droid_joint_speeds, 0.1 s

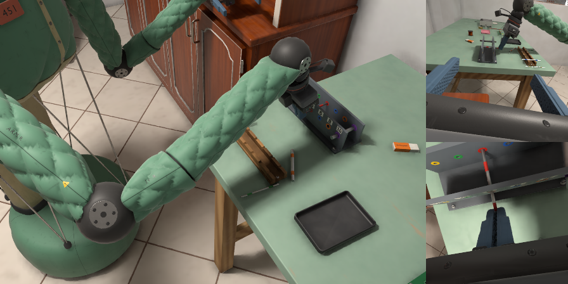R joints 59 12 -60 90 -127 90 13, 827 154 853, 21 26 -94, 77 -63 0, 3. L joints -3 14 42 129 93 -81 129, 552 456 952, 72 -69 -7, -69 -71 -12, 110. Torso joints 613. Camera 878 -601 1526, -25 63 -74, 93 37 0

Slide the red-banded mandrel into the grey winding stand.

[0.00, -0.01, 0.00, -0.01, 0.00, 0.00, 0.00, 1.00, 0.00, 0.00, 0.00, -0.01, 0.00, 0.00, 0.00, 0.00, 0.000]
